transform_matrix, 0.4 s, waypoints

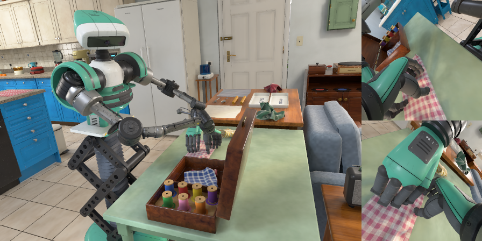R 491 122 16, 1 0 -100, -1 100 0, 47, tips 15 16 125, 21 78 125, 4 77 125, -13 77 122, -28 79 109. L 399 120 15, 3 0 -100, 0 100 0, 46, tips 15 -16 124, 21 -78 125, 4 -77 125, -13 -78 122, -28 -79 109. Base. Camera 810 -987 564, -37 87 -32, 93 36 -9
right matrix: -1.000 -0.005 0.005 0.491 -0.005 1.000 0.003 0.122 -0.005 0.003 -1.000 0.016; gripper: 0.047; thumb: 0.015 0.016 0.125; index: 0.021 0.078 0.125; middle: 0.004 0.077 0.125; ring: -0.013 0.077 0.122; little: -0.028 0.079 0.109
left matrix: -1.000 0.002 0.027 0.399 0.002 1.000 -0.004 0.120 -0.027 -0.004 -1.000 0.015; gripper: 0.046; thumb: 0.015 -0.016 0.124; index: 0.021 -0.078 0.125; middle: 0.004 -0.077 0.125; ring: -0.013 -0.078 0.122; little: -0.028 -0.079 0.109
base: 0.000 0.000 0.000

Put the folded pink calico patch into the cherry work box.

right matrix: -1.000 -0.005 0.001 0.491 -0.005 1.000 0.004 0.121 -0.001 0.004 -1.000 0.011; gripper: 0.031; thumb: 0.015 0.023 0.125; index: 0.021 0.069 0.125; middle: 0.004 0.068 0.125; ring: -0.013 0.066 0.122; little: -0.028 0.071 0.109
left matrix: -1.000 0.002 0.024 0.399 0.002 1.000 -0.002 0.121 -0.024 -0.002 -1.000 0.012; gripper: 0.033; thumb: 0.015 -0.022 0.124; index: 0.021 -0.071 0.125; middle: 0.004 -0.068 0.125; ring: -0.013 -0.069 0.122; little: -0.028 -0.070 0.109
